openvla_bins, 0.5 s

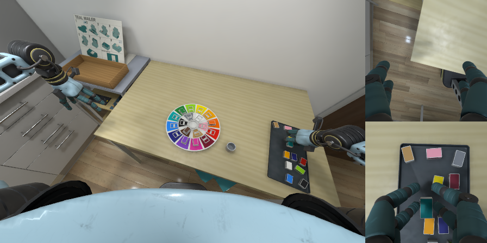R 532 83 591, 16 14 98, 93 31 -20, 17, tips 19 -17 131, 19 16 131, -19 19 132, -19 -18 132. L -423 -72 532, 0 53 85, 100 4 -3, 112, tips 19 66 131, 19 -66 131, -19 -66 131, -19 66 131. Base. Camera 610, 0 -53 -85

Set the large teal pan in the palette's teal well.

39 98 131 128 99 82 40 128 128 128 128 128 128 128 127 128 128 129 128 128 128 128 128 128 128 255 128 128 128 128 128 128 128 128 128 128 128 128 128 128 128
